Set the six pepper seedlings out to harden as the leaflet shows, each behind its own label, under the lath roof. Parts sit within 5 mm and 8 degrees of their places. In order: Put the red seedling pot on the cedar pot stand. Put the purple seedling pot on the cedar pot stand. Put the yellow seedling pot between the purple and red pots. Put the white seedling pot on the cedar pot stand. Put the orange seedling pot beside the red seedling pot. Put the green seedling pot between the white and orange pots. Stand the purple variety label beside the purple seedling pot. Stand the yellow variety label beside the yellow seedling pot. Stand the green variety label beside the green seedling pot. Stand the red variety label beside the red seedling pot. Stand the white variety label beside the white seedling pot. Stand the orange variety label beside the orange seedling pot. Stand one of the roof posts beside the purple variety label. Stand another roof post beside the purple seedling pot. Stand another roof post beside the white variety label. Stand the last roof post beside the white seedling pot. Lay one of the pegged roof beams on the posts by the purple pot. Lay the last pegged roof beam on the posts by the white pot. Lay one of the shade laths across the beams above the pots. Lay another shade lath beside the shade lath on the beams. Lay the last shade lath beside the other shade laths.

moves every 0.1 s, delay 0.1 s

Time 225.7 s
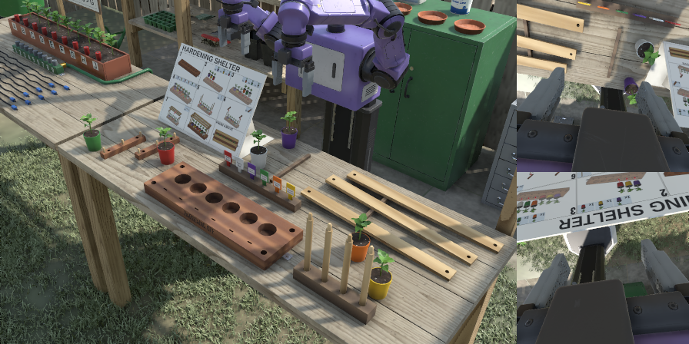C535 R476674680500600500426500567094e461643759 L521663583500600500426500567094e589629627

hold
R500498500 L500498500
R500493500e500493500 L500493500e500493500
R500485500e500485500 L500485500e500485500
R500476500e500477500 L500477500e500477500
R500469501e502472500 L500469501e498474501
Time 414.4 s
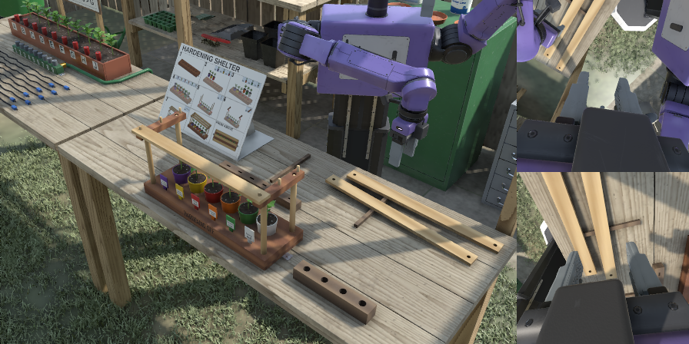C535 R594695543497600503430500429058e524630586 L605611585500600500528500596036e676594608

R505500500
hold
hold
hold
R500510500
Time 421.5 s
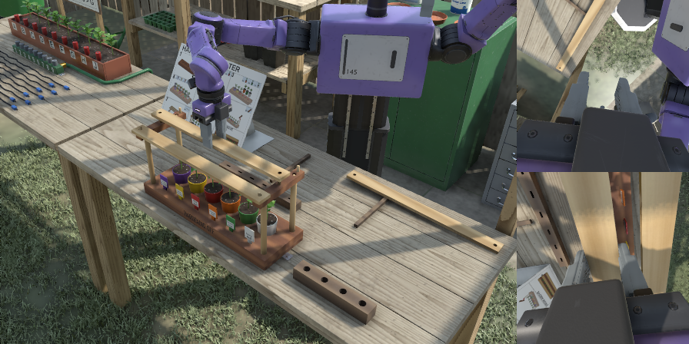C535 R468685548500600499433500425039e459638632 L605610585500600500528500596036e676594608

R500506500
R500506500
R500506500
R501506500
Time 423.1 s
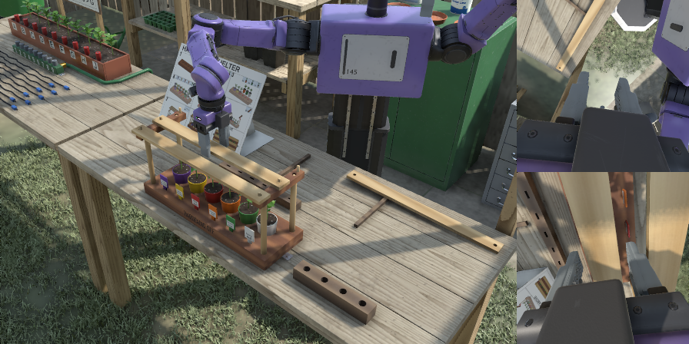C535 R468691549500600500433500425058e458639632 L605610585500600500528500596036e676594608

R500494500
R500484500
R510475500
R527471500
R549476501
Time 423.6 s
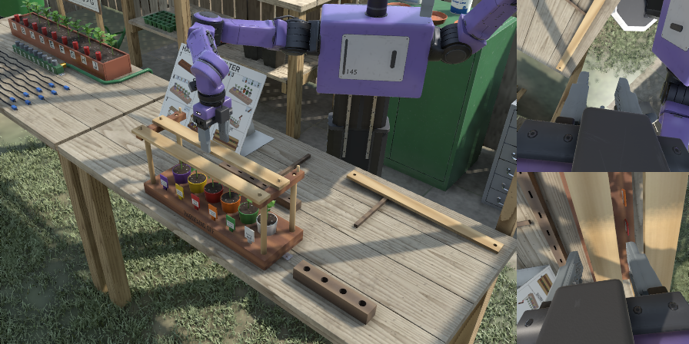C535 R469686549500600500433500426058e459638632 L605610585500600500528500596036e676594608

R567487501
R579498501e511487482
R584505501e514488476
R585509501501500500500e518487471
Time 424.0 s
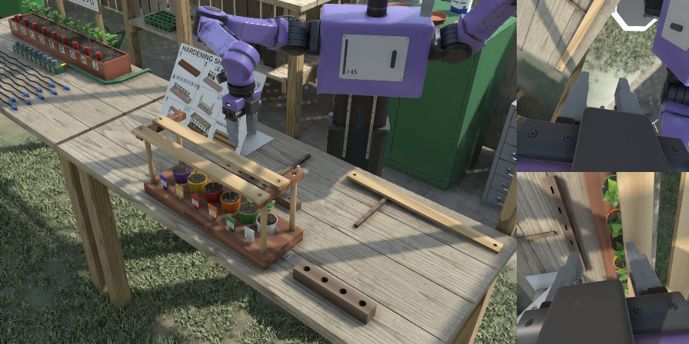C535 R491682549500600500433499426058e461633629 L605610585500600500528500596036e676594608

R585510501e523485467
R586510502e528483464
R586509502e532485462
R587509502500500500500e538484460
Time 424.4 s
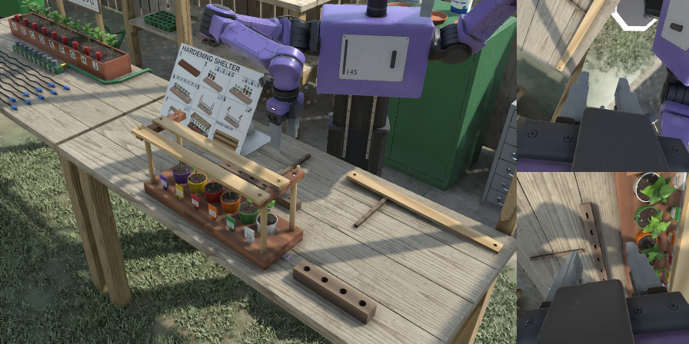C535 R518685550499600501433500426058e468628619 L605610585500600500528500596036e676594608

R586509501e543487459
R586510501501500500500e550487459
R586510501e554490461
R586510501e559493463
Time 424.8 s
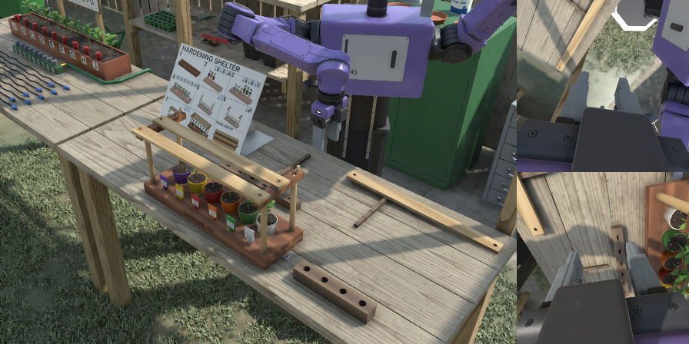C535 R546688550498600501433499426058e482623606 L605611585500600500528500596036e676594608

R586509501e562496466
R587509501e566499470
R587509501500500500500e570503474
R586510501e573507479
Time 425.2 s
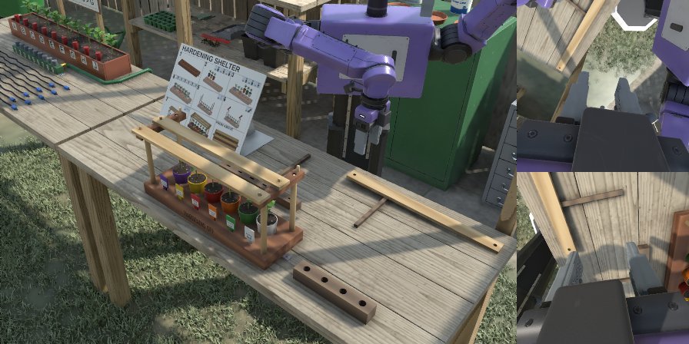C535 R574691551498600502433500426058e502621595 L605610585500600500528500596036e676594608

R585510501e574511484
R579509501e571512490
R570507501500500499500e564514495
R557506501e553514499
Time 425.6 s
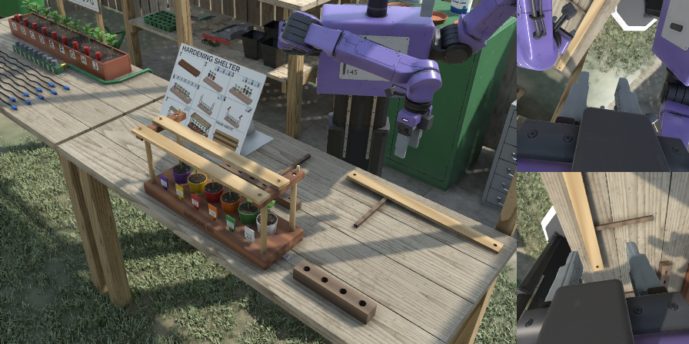C535 R601694552497600502433499426058e526623589 L605610585500600500528500596036e675594608

R543504500e541512501
R529503500e527510501
R515501499
hold
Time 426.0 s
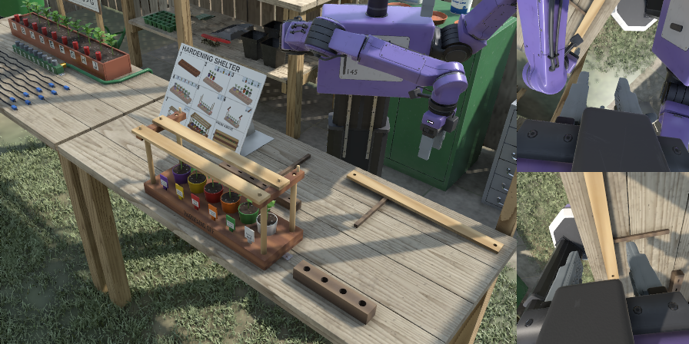C535 R615696552497600503433500426058e542627589 L605610585500600500528500596036e676594608

hold
hold
R500500500
R500502500
R500510500
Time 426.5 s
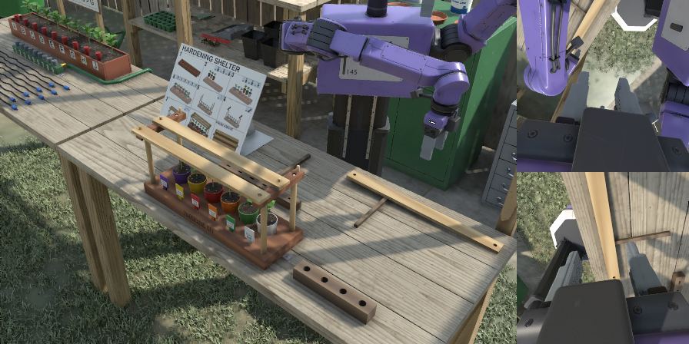C535 R616696552498600502433500426058e543628589 L605611585500600500528500596036e676594608

R500522500
R500540500
R500555500
R500566500e505533492
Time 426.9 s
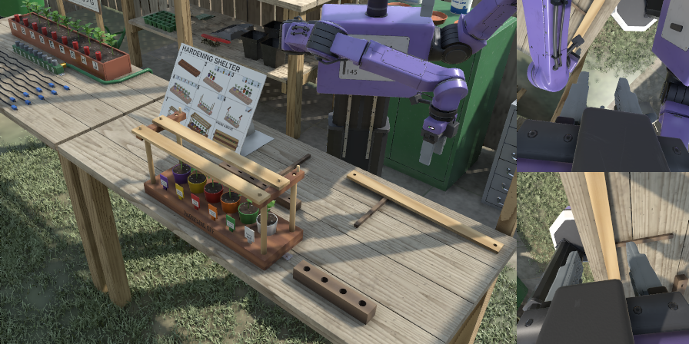C535 R616701552497600502433500426058e543631588 L605610585500600500528500596036e676594608

R500569500e506536493
R500564500e507537494
R500556500e509531497
R500542500e507525498
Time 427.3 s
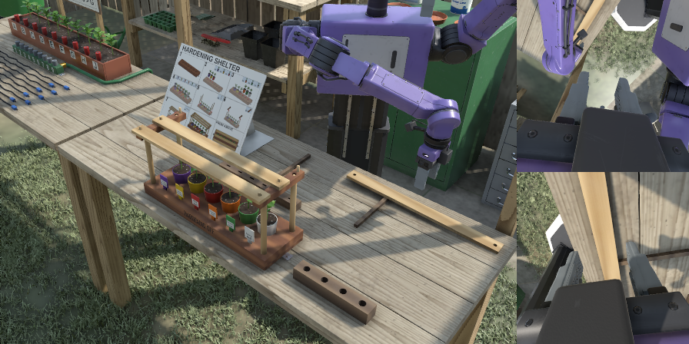C535 R616723552497600503433500425058e546642586 L605611585500600500528500596036e676594608

R500530500
R500517500
hold
hold
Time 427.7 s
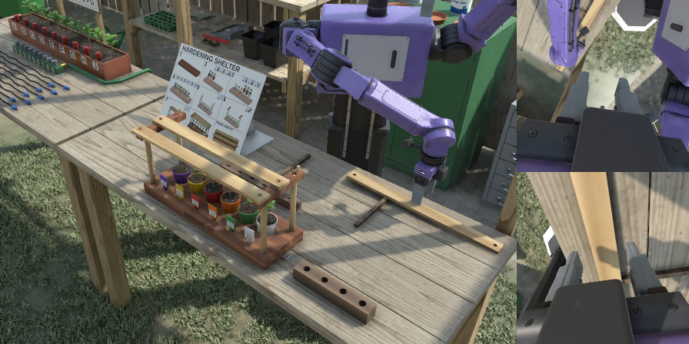C535 R616735552498600503433500425058e547649585 L605610585500600500528500596036e676594608

hold
hold
R500510500
R500521501
R500528501
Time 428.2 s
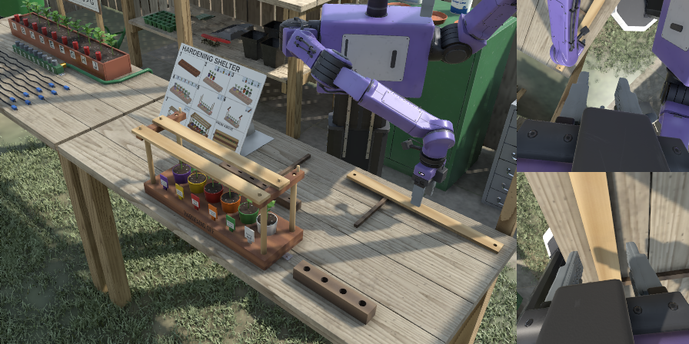C535 R616736552498600502433500426058e547649585 L605610585500600500528500596036e676594608

R500526501
R500518500
R500510500
R500504500
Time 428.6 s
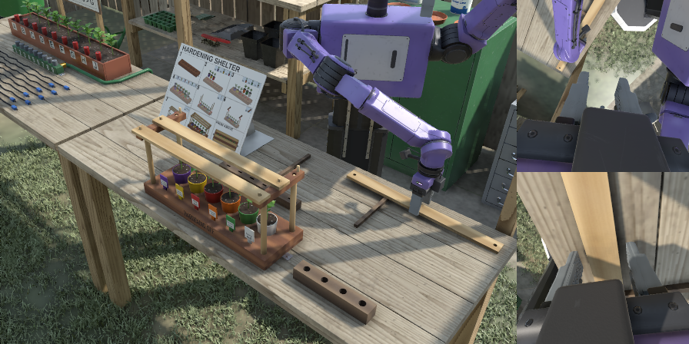C535 R616745552498600503433500426058e549654586 L605611585500600500528500596036e676594608

hold
hold
R500500500500500500474
hold
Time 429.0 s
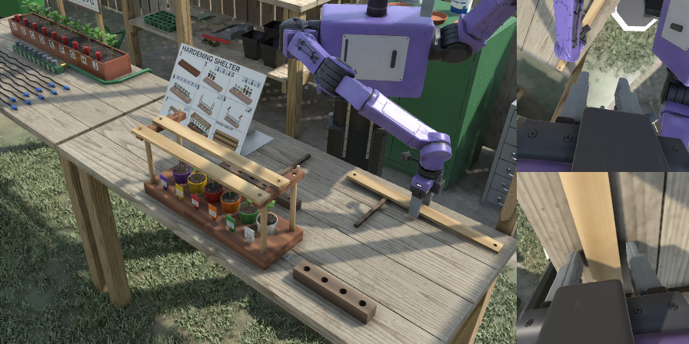C535 R616746552498600502433500425058e550655586 L605610585500600500528500596036e676594608

hold
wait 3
R498487500500500500490
R494474501e488483496
R477460502e469467493
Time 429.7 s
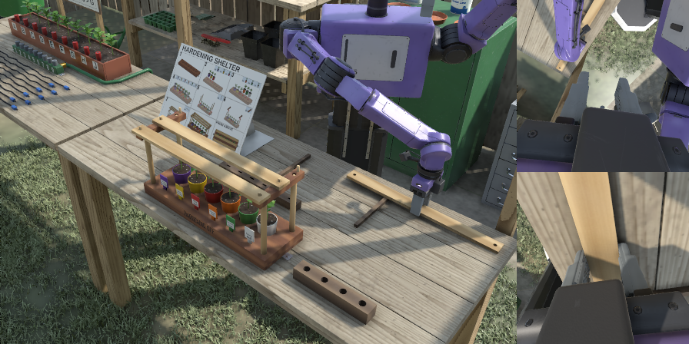C535 R616745552498600502433500425039e550654586 L605611585500600500528500596036e676594608

R458455504e452458493
R439455505e436453496
R428459506500500500500e429458501
R423463507e425463508
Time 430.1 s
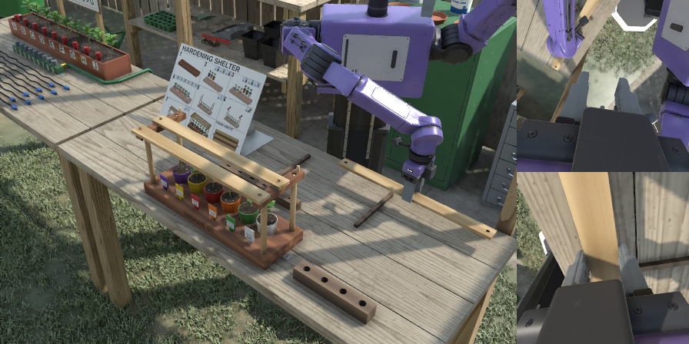C535 R605732553498600501433500426039e537642584 L605611585500600500528500596036e676594608

R422465508500500500500e426467515
R422466508e427471522
R422466508e429475528
R422467508e431479534
